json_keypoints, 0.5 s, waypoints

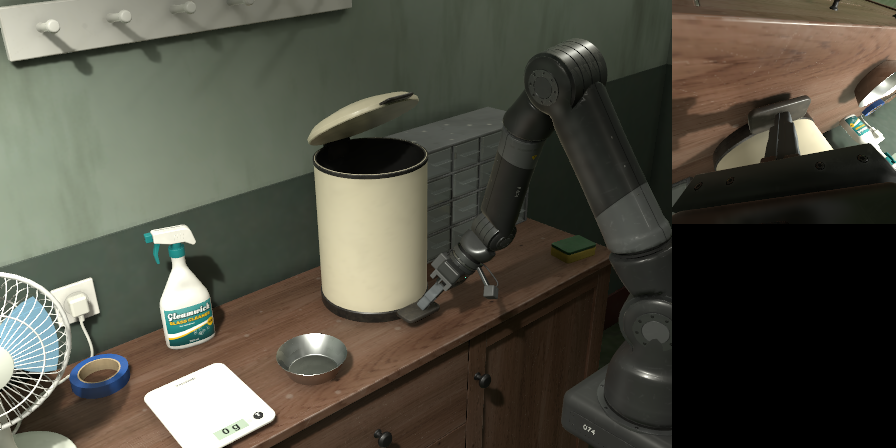R 142 -470 46, 48 -41 -78, 86 39 32, 0. Camera 1051 482 842, -53 -74 -42, -80 60 -5
{"arm": {"points": [84.8, -420.5, 139.1, 133.8, -473.5, 42.7, 151.0, -465.6, 49.2]}}

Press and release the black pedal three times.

{"arm": {"points": [86.2, -420.4, 117.1, 134.1, -472.1, 19.5, 151.4, -464.3, 25.9]}}
